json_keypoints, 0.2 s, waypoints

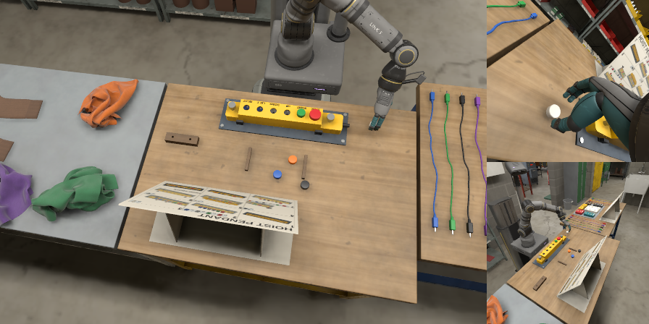R 365 286 48, 0 0 -100, 96 -28 0, 45, tips 13 10 104, 20 68 105, 6 69 105. Base. Camera 956 25 1035, -37 -12 -92, -16 98 -7
{"arm": {"points": [365.2, 285.6, 168.4, 333.4, 295.0, 48.5, 396.2, 276.5, 48.3], "thumb": [12.6, 10.1, 104.5], "index": [20.2, 67.8, 105.5], "middle": [5.9, 68.5, 105.4]}, "base": [0.0, 0.0, 0.000]}

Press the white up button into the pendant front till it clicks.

{"arm": {"points": [365.0, 286.6, 156.1, 333.2, 295.5, 36.2, 396.3, 277.4, 36.0], "thumb": [12.7, 9.9, 104.4], "index": [20.2, 67.9, 105.5], "middle": [5.9, 68.6, 105.4]}, "base": [0.1, 0.1, 0.001]}
